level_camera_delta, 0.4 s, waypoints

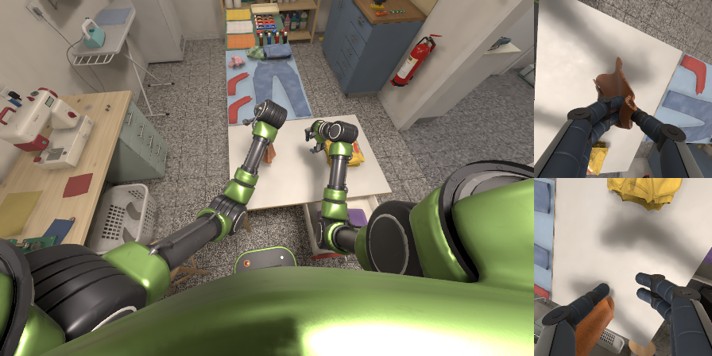R 206 676 523, -8 97 23, 49 24 -84, 36, tips 0 -27 145, 12 25 147, -12 26 146. L -19 612 548, -5 97 23, -33 -24 92, 0, tips 0 11 146, 12 -7 147, -12 -6 147. Base. Head -9 63. Camera 1743, 0 89 45, 100 0 0

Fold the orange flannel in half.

R522506488498498502501t500500501i500500500m500500500 L531499513500501498499t500470482i500523487m500523487 B500499500
